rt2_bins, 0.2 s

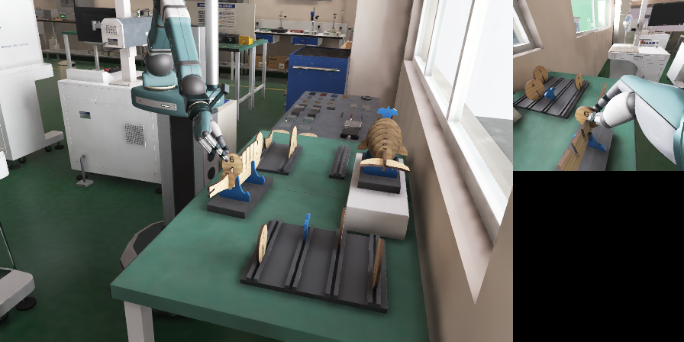R 479 596 153, -12 67 -73, 98 18 1, 0, tips 15 38 124, 16 54 126, 7 44 64. Base. Camera 1306 1146 541, -80 -44 -40, -49 87 3

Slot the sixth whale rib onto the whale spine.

0 128 128 124 128 128 128 255 128 128 128 128 128 128 128 128 128 128 128 128
